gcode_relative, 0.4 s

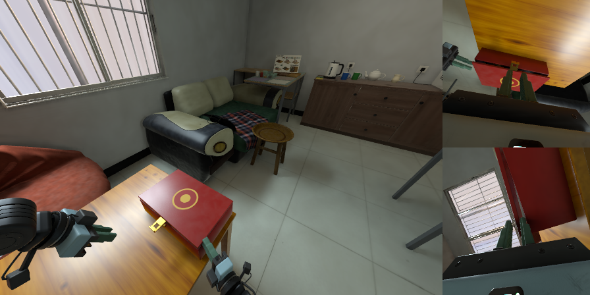R 458 83 657, 77 64 -4, -10 7 -99, 17. L 401 348 801, 37 -21 -91, 50 87 0, 17. Base. Head 5 35. Camera 227 8 1248, 82 7 -57, 9 -100 0

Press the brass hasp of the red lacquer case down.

T1 G91 G1 X-5.2 Y-4.6 Z1.1 A0.0 B0.0 C0.0 S17.1
